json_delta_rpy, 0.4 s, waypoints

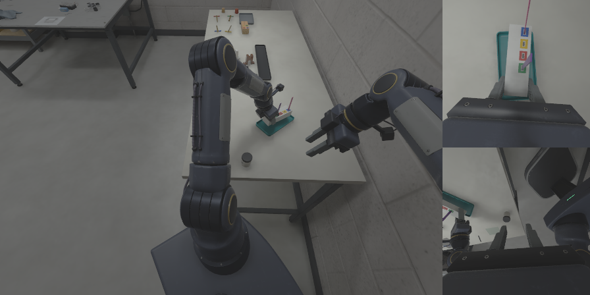R 398 199 270, -28 27 -92, -70 -72 0, 40. L 535 480 55, 43 -1 -90, -3 -100 0, 45. Camera 11 64 719, 30 49 -82, 85 -52 0

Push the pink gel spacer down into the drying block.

{"right": {"position": {"x": 0.1, "y": 0.0, "z": -0.1}}, "left": {"position": {"x": -1.1, "y": 1.0, "z": -25.7}, "rotation": {"roll": 0.0, "pitch": -0.5, "yaw": 0.4}, "grip": 0.32}}
